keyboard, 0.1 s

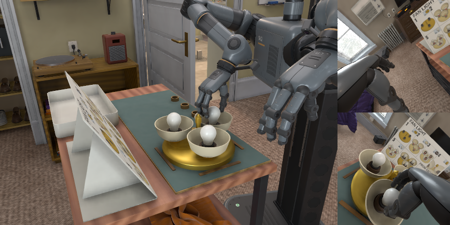R 137 395 878, 0 100 0, -86 0 -50, 52, tips 16 12 124, 27 81 124, 6 81 125, -13 40 64. L 217 241 474, 0 100 0, 88 0 47, 96, tips 17 13 122, 29 -106 123, 6 -107 125, -18 -107 121. Camera 518, -1 41 91, 100 3 0

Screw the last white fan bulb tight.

R> q11
